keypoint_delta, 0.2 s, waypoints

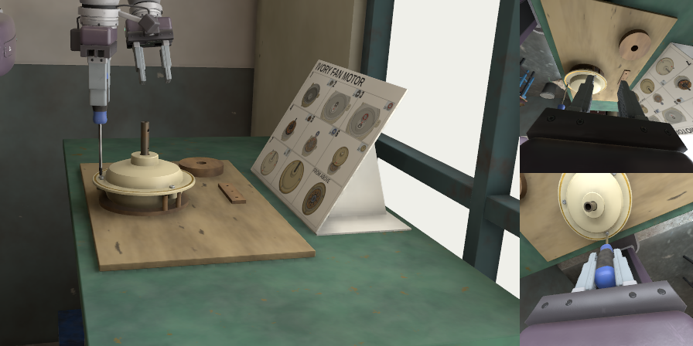R -267 212 1188, -1 100 1, 8 1 -100, 27. L -208 209 1442, 20 89 -40, 95 -9 29, 42. Base. Camera 1238, 2 27 96, 100 -6 0

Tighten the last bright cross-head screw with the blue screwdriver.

R500505499506499475495499528 L500500500
